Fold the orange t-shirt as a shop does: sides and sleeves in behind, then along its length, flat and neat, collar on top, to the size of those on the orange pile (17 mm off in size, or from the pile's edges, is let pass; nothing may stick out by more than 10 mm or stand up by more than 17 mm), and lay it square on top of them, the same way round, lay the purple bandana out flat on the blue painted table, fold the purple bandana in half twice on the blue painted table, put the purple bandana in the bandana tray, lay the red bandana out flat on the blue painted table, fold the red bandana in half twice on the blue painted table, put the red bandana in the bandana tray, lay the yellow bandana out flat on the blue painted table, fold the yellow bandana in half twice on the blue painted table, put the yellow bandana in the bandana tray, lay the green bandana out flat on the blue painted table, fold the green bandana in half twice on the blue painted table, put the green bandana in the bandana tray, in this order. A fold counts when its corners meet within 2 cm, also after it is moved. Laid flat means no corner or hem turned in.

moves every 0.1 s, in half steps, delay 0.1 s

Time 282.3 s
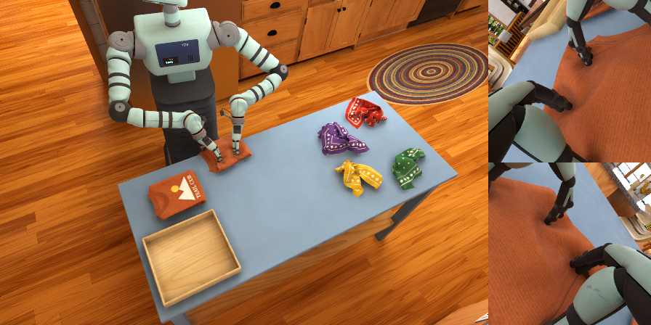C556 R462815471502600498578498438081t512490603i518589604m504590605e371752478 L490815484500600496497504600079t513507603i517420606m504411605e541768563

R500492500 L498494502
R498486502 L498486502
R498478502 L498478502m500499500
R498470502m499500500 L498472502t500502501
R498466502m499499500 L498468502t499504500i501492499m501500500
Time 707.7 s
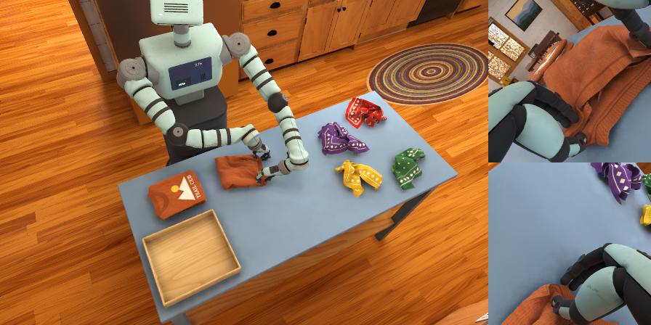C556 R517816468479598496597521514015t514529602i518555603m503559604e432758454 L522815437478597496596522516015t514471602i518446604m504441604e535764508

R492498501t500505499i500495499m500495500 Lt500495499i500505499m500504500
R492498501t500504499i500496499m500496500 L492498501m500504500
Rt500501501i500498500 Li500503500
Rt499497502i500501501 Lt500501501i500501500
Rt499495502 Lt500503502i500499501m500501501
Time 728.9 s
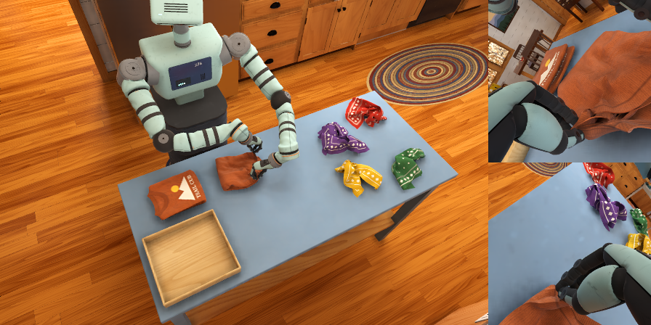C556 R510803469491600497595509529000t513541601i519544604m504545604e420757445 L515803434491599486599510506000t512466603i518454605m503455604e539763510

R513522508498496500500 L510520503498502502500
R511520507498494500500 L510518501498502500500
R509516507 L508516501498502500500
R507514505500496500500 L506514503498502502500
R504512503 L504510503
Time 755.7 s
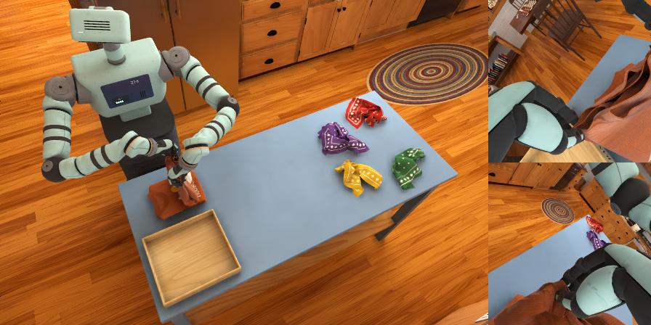C556 R426767435511599507583487555000t514536602i518549605m504548604e333747402 L441763401513599501593487535000t512466603i518454605m503455604e481737471

hold
hold
hold
hold
hold
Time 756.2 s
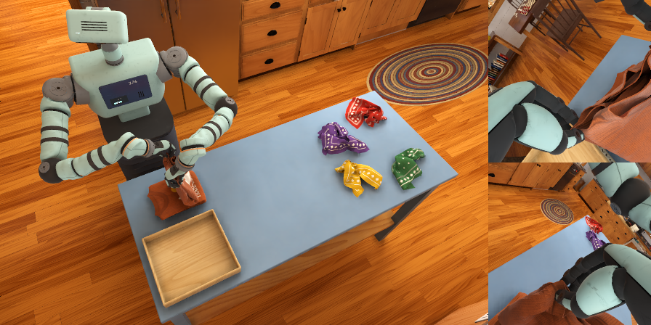C556 R423767434512599508583486555000t514536602i518549605m504548604e332747402 L439763400514599501593486535000t512466603i518454605m503455604e480737470

hold
R498492502 L498492502
R503488506498500502500 L503488506498500502500
R511482509497500506500 L509484509497500506500
R518478512495500507500 L515480510497500508500
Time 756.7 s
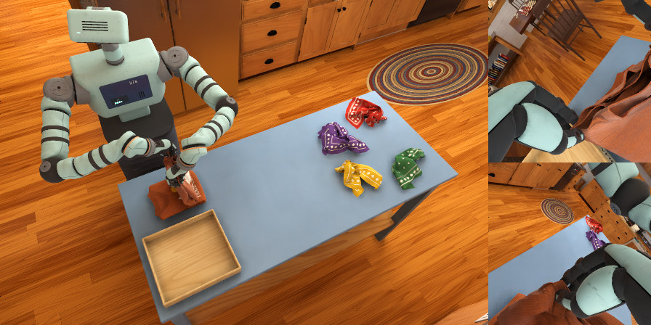C556 R424766434511599507583487555000t514536602i518549605m504548604e334746402 L440762401513599501593487535000t512466603i518454605m503455604e481737471

R520476514495500507500 L518476512497500508500
R520476514495500507500 L520478512497500508500
R520480514495500507500 L520482512499500506500
R520486514497500504500 L520486512499500506500
R522490513498500502500 L520492514
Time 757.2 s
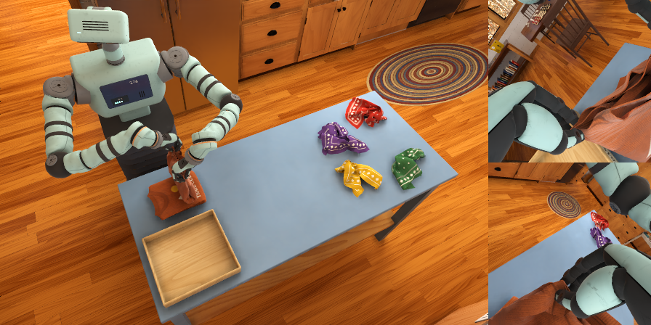C556 R430761437504600502583496555000t514536602i518549605m504548604e342737402 L445757403506600498594495535000t512466603i518454605m503455604e485736475

R524496513498500502500 L522496513498500502500
R526498515 L528496515
R528496517498500500500 L532496518500500502500
R531496518 L535498520
R533498520498500502500 L535498520500500502500
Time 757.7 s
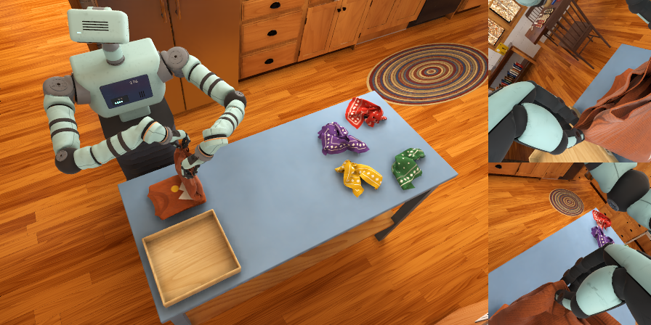C556 R437760441501600501583498555000t514536602i518549605m504548604e351734404 L452756407503600497594499535000t512466603i518454605m503455604e489737480

R532498518 L533496520
R528498517 L531496518
R524498515 L528496517500500500500
R520496514 L524498513
R515496510 L515498510500500500500
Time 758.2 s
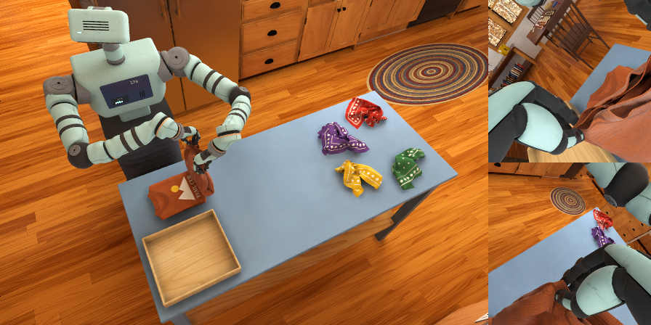C556 R446761445500600500583500555001t514536602i518549605m504548604e360732409 L462757411501600497594500535000t512466603i518454605m503455604e493737486

R509498507 L509496507
R502500504 L504498503
R498502502 L500502502
R498508502 L498508502
R498512502 L496512502
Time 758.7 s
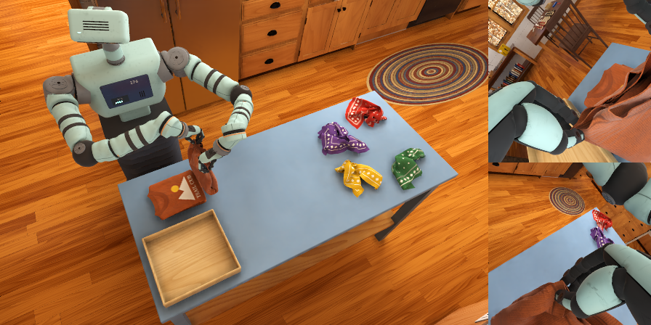C556 R449761447500600500583500555001t514536602i518549605m504548604e363733410 L466757413501600497594500535000t512466603i518454605m503455604e494737488

R498516500498500500500 L496514502
R498516500 L498516502
R496516502 L498516502
R496514502 L496514500
R494510501502500498500 L492510499500500498500
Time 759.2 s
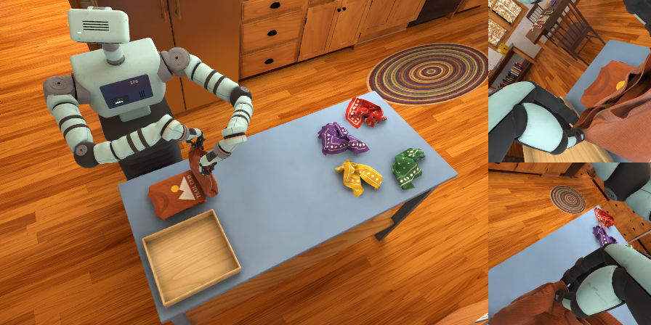C556 R450766447500600500583500555001t514536602i518549605m504548604e363736411 L466762413501600497594500535000t512466603i518454605m503455604e494740489

R490508497 L490508499500500496500
R485508496503500496500 L485508496501500494500
R481508494505500491500 L481508494503500492500
R479508491507500491500 L479506493503500490500
R477508491507500491500 L475506491503500490500
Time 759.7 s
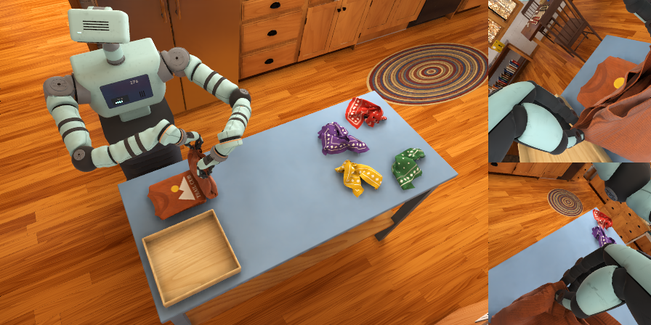C556 R447770446504600502583495555000t514536602i518549605m504548604e359740409 L463766412505600498594496535000t512466603i518454605m503455604e493741487

R477508491505500491500 L475508491503500490500
R477508491505500491500 L475508491503500490500
R477508491507500491500 L475506491503500490500
R475510491505500491500 L475508491503500490500
R475510491505500493500 L472510489503500490500
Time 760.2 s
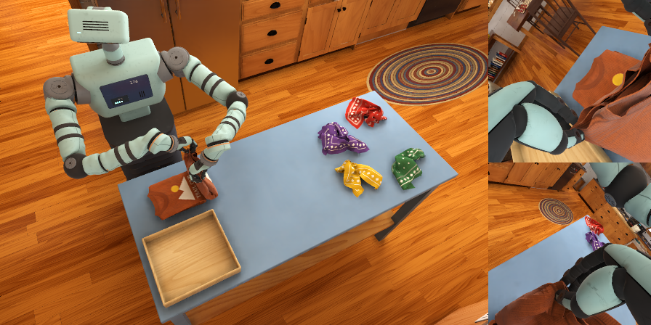C556 R442773443512599508582485555000t514536602i518549605m504548604e350748407 L458769409515599501593485535000t512466603i518454605m503455604e490741482

R472510489505500493500 L468512488503500492500
R470510490505500491500 L468512488501500492500
R470510490507500491500 L468510488501500490500
R472510489505500493500 L468508488503500490500
R474510489505500493500 L470510488503500492500
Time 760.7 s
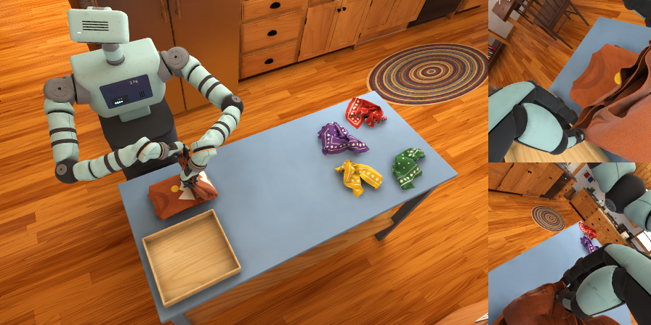C556 R435776440520597513581476553000t514536602i518549605m504548604e339756407 L450773406524597503591476534000t512466603i518454605m503455604e485740476

R479508491503500494500 L474508489501500494500
R481506494503500496500 L479506493501500496500
R488504498e485518508 L485504496500500496500
R492502497502500498500e493514507 L492502499
L494498501
